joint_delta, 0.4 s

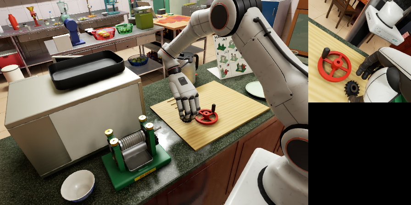R joints 23 46 79 -36 112 144, 523 -212 65, 0 0 -100, -92 40 0, 60, tips 21 26 176, 30 107 178, 6 107 178, -18 108 173, -39 110 155. Torso joints 507. Base. Camera 124 412 626, 58 -59 -56, -75 -66 -9

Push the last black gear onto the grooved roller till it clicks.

R501504501505491502501t500499500i500500500m500500500r500500500l500500500 B500500500
